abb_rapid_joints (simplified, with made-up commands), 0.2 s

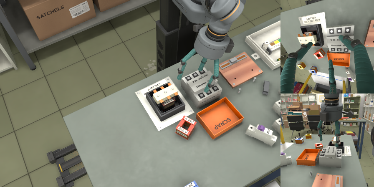R joints 17 22 -1 128 -29 48 -76, 410 -278 1156, 5 -28 -96, -58 78 -25, 106. Torso joints 888. Camera 876 -695 2072, -48 20 -86, 47 88 -5
MoveAbsJ [17.0,21.9,-0.6,127.9,-29.0,48.2,-76.1], v10, fine, tool0;
g_MoveTo 105.7;
Set_torso [887.5];

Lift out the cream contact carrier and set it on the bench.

MoveAbsJ [18.6,24.3,0.1,126.6,-23.8,47.3,-69.8], v80, fine, tool0;
g_MoveTo 117.0;
